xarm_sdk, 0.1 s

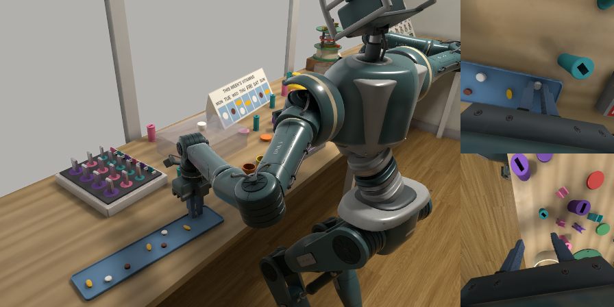R 301 -415 152, 0 -1 -100, 94 34 0, 54. L 200 454 20, 1 -1 -100, 7 -100 1, 15. Base. Camera -516 896 685, 68 -54 -50, -62 -79 0
right.set_servo_cartesian([300.6, -414.7, 152.0, 179.9, 0.4, 109.9])
right.set_gripper_position(416)
left.set_servo_cartesian([200.1, 453.9, 20.4, 179.5, -0.5, 4.1])
left.set_gripper_position(115)
base.move(0.0, 0.0, 0.0)

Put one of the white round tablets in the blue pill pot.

left.set_servo_cartesian([200.3, 452.5, 33.4, 179.5, -0.5, 4.1])
left.set_gripper_position(74)
base.move(-0.1, -0.2, 0.0)
